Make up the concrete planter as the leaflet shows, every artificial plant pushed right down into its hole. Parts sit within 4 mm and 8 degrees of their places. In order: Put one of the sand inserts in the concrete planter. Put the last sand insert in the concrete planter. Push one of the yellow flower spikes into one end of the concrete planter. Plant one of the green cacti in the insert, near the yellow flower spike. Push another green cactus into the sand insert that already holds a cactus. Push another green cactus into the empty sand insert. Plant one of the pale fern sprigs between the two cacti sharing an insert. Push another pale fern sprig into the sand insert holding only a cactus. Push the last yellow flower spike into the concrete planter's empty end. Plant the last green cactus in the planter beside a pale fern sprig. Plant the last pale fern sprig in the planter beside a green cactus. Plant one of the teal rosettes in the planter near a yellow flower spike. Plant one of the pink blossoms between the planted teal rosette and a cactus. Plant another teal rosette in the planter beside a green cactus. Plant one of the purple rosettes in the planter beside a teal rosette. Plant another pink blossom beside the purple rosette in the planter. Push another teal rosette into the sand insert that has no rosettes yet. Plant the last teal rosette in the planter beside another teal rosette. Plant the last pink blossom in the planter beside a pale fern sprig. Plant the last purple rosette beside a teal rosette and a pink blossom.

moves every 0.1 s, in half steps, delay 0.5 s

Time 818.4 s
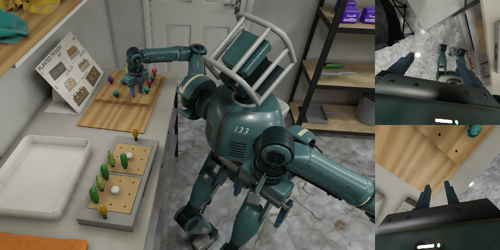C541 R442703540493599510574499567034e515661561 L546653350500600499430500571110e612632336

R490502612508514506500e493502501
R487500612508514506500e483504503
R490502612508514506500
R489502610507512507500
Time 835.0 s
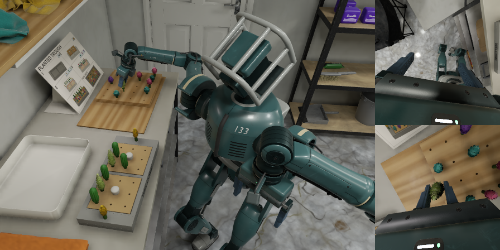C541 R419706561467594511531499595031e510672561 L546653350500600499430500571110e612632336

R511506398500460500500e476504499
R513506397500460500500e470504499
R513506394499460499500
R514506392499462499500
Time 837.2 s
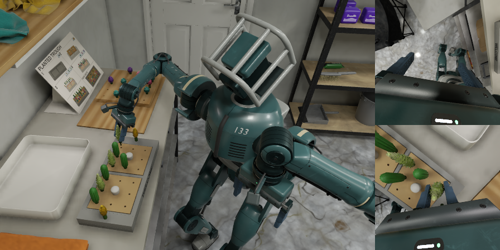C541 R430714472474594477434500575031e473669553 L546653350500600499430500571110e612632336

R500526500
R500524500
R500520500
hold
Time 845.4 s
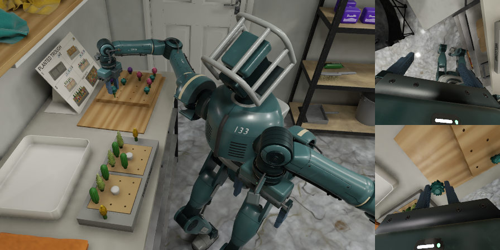C541 R417693527500600501549499587034e484652557 L546653350500600499430500571110e612632336

R524498391499488499500
R525498390500488500500
R527498388500488500500
R525496390499488499500
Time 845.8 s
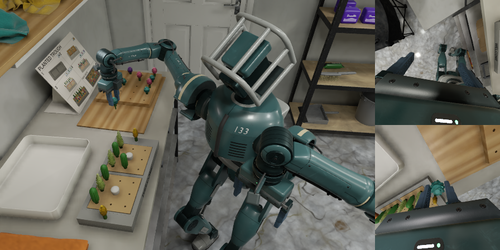C541 R423692503500600501542499591034e476653554 L546653350500600499430500571110e612632336

R525496390499488499500e415538407
R525496387499488501500e423532395
R525496390499490501500e436518394
R525496390500490500500e446510390
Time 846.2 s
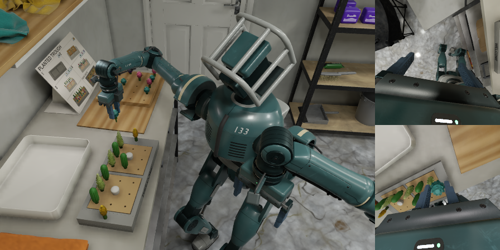C541 R428691480500600501534499594034e459659544 L546653350500600499430500571110e612632336

R525496390499490499500e457494393
R527498388499488499500e467476397
R527498388499490501500e479460402 Le500498500
R525502390499490501500e487450408
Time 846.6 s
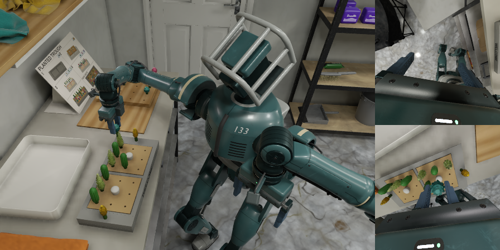C541 R433690457500600501526500597034e442666525 L546653350500600499430500571110e612632336

R524514391499490499500e494454412
R522528395499490499500e500476412
R521548408497492500500
R518572422497494500500
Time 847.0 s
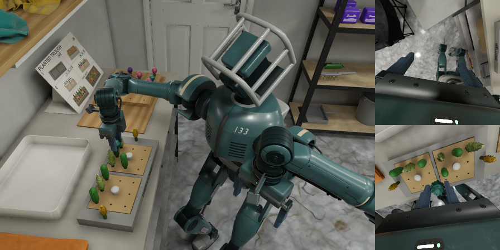C541 R439689434500600501519499598034e432666502 L546653350500600499430500571110e612632336

R513586442497494500500
R506588466499494501500
R503574483500496500500
R501550496499498499500
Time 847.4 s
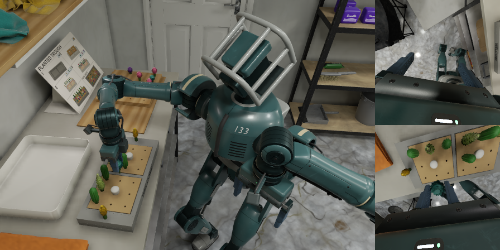C541 R444692411500600501512499599034e431657482 L546653350500600499430500571110e612632336

R500528500
hold
hold
hold
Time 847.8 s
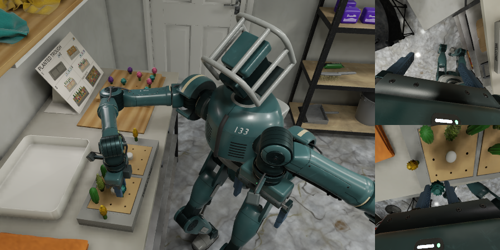C541 R447708398499600501507499600034e432663471 L546653350500600499430500571110e612632336

R500508500
R501516501
R501522501501500501500
R500524500
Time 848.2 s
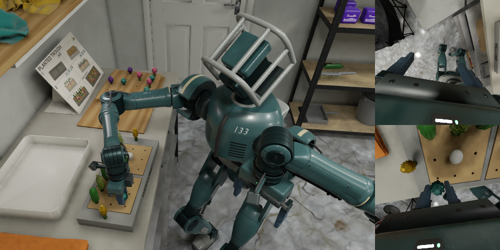C541 R447715398500600500506500600034e432667471 L546653350500600499430500571110e612632336

R500528500
R500528500
R500526500
R500522500
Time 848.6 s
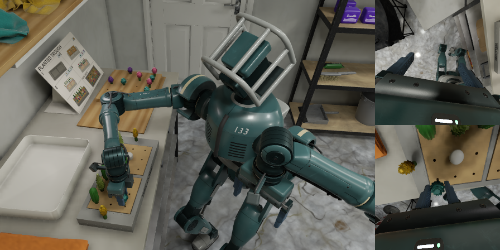C541 R447717398500600500506500600034e432668471 L546653350500600499430500571110e612632336

hold
hold
hold
R500508500500500500510
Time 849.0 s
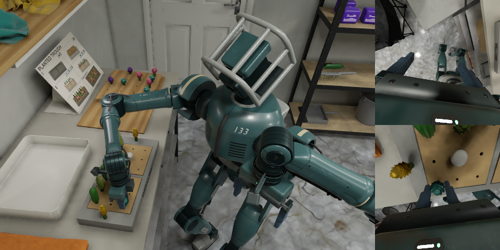C541 R447723398499600501506499600034e432670471 L546653350500600499430500571110e612632336

hold
hold
hold
R500496500
R500478500
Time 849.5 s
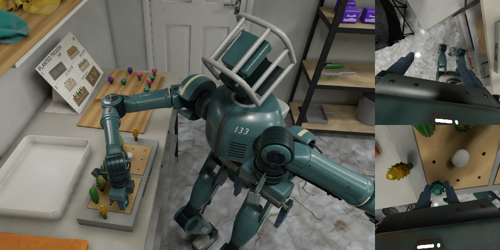C541 R447724398499600501506499600034e432671471 L546653350500600499430500571110e612632336

R499456501
R497428508500504500500
R496408521500506500500
R494406545500508500500
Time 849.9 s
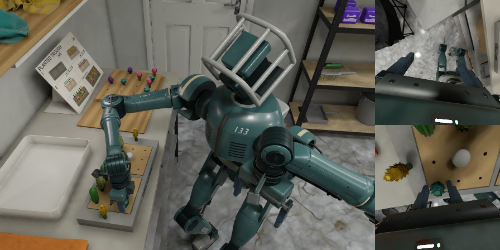C541 R447725398499600501506499600044e432671471 L546653350500600499430500571110e612632336

R492420568500510500500
R487440589500512500500e497470582
R486462602501512499500
R486482610501512499500
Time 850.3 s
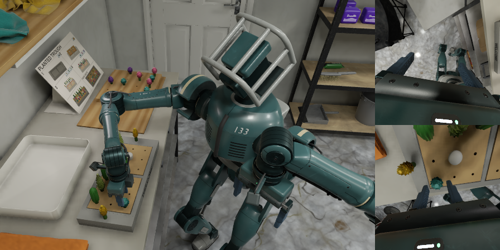C541 R447714399499600500508500600044e432668471 L546653350500600499430500571110e612632336

R485496612503512500500
R483502613503514500500
R483506613501516499500
R485508615500516500500
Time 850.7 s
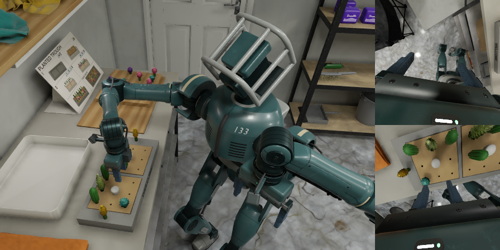C541 R445699414499600500515500599044e431661483 L546653350500600499430500571110e612632336

R485508615500516500500
R487506612501516499500
R490506615501516499500
R492506613501516501500
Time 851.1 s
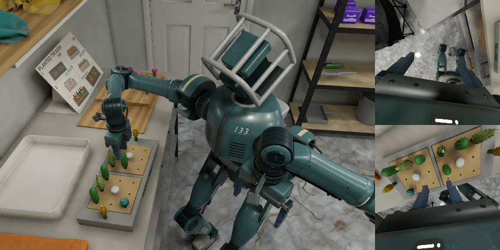C541 R442697437499600500525500597044e434661506 L546653350500600499430500571110e612632336

R493506615501518501500
R496506612501518499500e596514573 Le500500500
R497506613501518499500e602510568
R500506613500516500500e612488558 Le500500500
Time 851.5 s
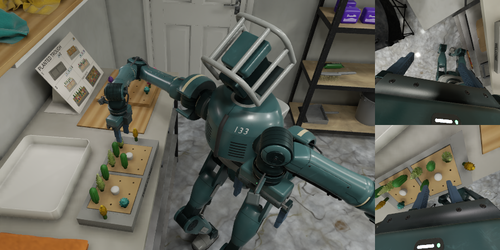C541 R439699461500600500536500593044e446663531 L546653350500600499430500571110e612632336

R503506616500516500500e617466547
R506504616500518500500e617460535
R509504613501518501504e603474521
R510504612503516500500
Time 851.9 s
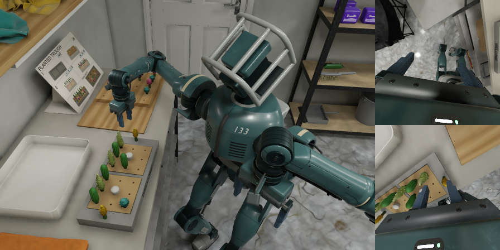C541 R438700485500600500547500588044e466664549 L546653350500600499430500571110e612632336

R511506613501516499500
R513506612500516500500
R513506612501516501500
R513506612501516501500e551506497
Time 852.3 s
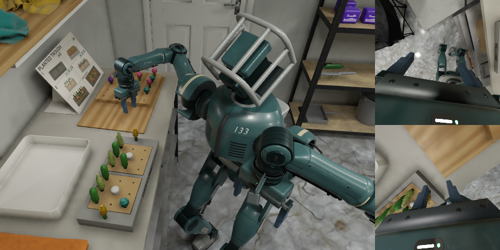C541 R439702509500600499558501582044e490660559 L546653350500600499430500571110e612632336

R514506613500516500500e542512497
R514506613500514500500
R513506612501514499500e521510499
R513506615503512500500e508522500
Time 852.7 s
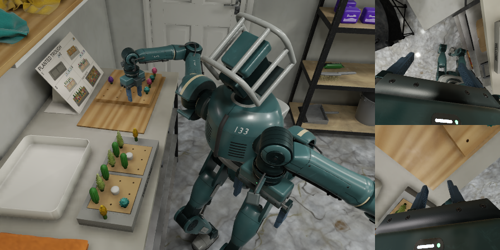C541 R441703533500600499567501574048e508659561 L546653350500600499430500571110e612632336

R511508613501512501500e500522500
R514512613500512500500e500512500
R514512610501510499500e490504501
R510518598503508500500
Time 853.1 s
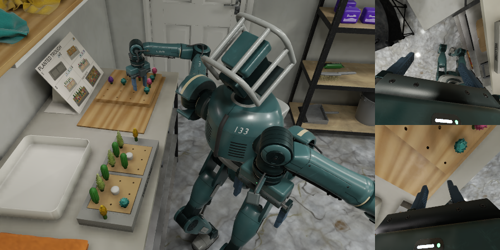C541 R444705556500600499574501567048e518660561 L546653350500600499430500571110e612632336

R507526581503506500500
R503526554503504500500
R501522527501504501500
R499514507
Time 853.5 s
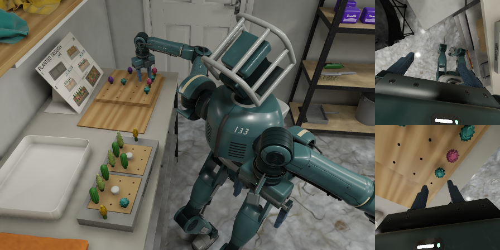C541 R447707580500600499580501560048e519664561 L546653350500600499430500571110e612632336

R499504501
R497500500
hold
R500502500
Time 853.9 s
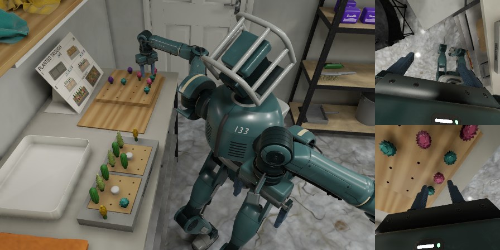C541 R449712594500600499582501557048e516665561 L546653350500600499430500571110e612632336

R501514499
R503530500
R503544500
R503552500
R501544499
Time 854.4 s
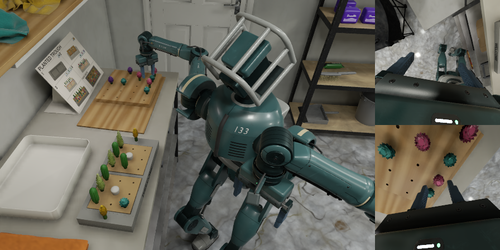C541 R449713595499600500583501556048e516665561 L546653350500600499430500571110e612632336

R500530500e497518500
R500514500
R500506500
hold
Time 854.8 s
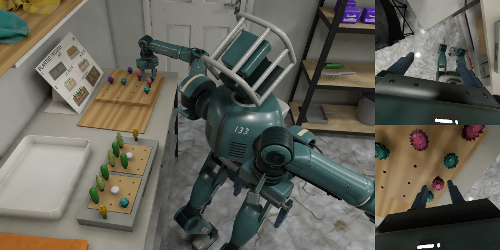C541 R449720595499600500583501556048e517667561 L546653350500600499430500571110e612632336

R500500500499500499460
R500498500499500499460
R500500500500500500460
R500500500500500500466
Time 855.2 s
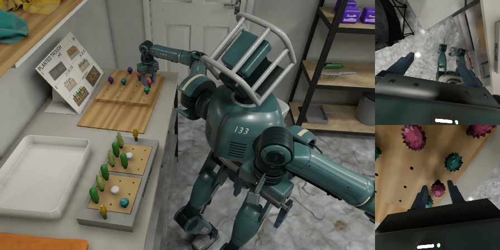C541 R449725595499600500583501556048e517671561 L546653350500600499430500571110e612632336

R500498500
R500484500
R500464500
R500440497
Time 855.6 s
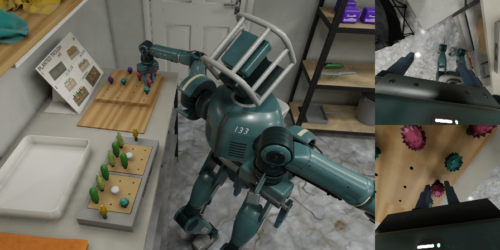C541 R450725595500600499583500556032e516671561 L546653350500600499430500571110e612632336

R497422489501498501500e501470501
R496416465e507470499 Le501500501
R496424439500498500500e513474499
R494448412499498499500e517486497
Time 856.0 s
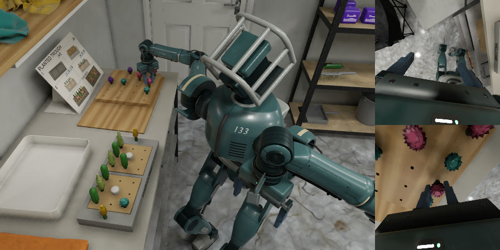C541 R450723595500600499583500556031e517670561 L546653350500600499430500571110e612632336

R491472395499498499500e513508499
R490488388499498499500e503522500
R490492388499496499500e497516500
R490494385e490510501
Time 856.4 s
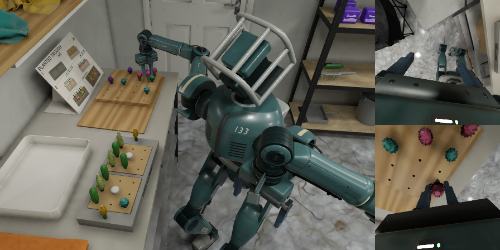C541 R449707590499600500582501557031e517664561 L546653350500600499430500571110e612632336

R490494385497498500500e483504503
R489494384497496500500e473498504
R487494385e472470503
R489494384499496501500e465464501
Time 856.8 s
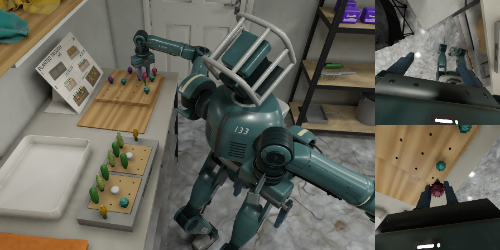C541 R447701569500600500581500558031e520664561 L546653350500600499430500571110e612632336

R490494385499496501500e449476500
R490494385497496500500e434490499
R489494387499496499500e422484496
R490494385499496499500e419468490
